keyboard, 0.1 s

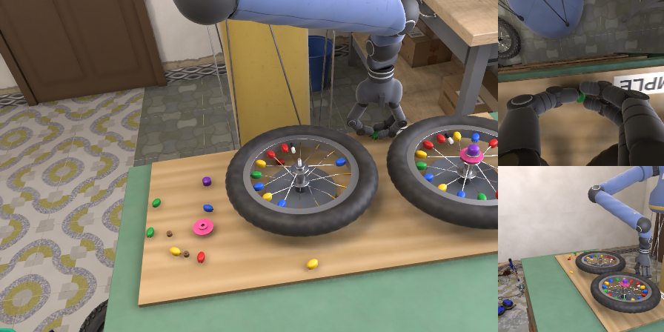R 256 769 937, 0 100 0, 100 0 -7, 4, tips 0 -16 159, 15 7 158, -15 15 161. Camera 789, -8 67 74, 99 11 0

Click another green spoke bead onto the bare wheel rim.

> a1 r3 x4
